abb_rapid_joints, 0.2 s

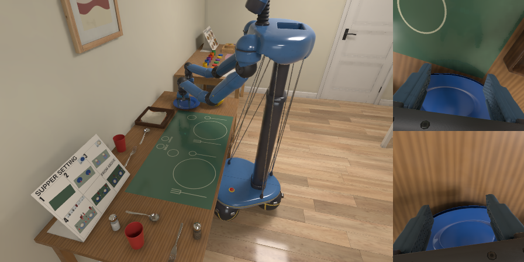R joints 25 42 50 9 -100 -124, 603 -426 822, -5 20 -98, -98 -17 1, 76. L joints -33 35 65 9 -92 -46, 555 -136 835, 3 -20 -98, 98 17 0, 75. Torso joints 643. Base. Camera 21 1452 1719, 22 -80 -56, -97 -26 -1
T_ROB_R: MoveAbsJ [25.5,42.4,50.3,9.3,-99.9,-124.5], vmax, fine, tool0;
T_ROB_R: g_MoveTo 76.2;
T_ROB_L: MoveAbsJ [-33.2,35.4,65.1,8.6,-92.5,-45.8], vmax, fine, tool0;
T_ROB_L: g_MoveTo 75.5;
Set_torso [642.8];
Set_base [0.0,0.0,0.0];

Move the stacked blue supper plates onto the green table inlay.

T_ROB_R: MoveAbsJ [25.3,43.3,45.6,9.3,-96.9,-125.3], vmax, fine, tool0;
T_ROB_L: MoveAbsJ [-33.6,35.8,60.9,8.6,-88.5,-45.5], vmax, fine, tool0;
Set_base [-0.2,0.2,0.0];
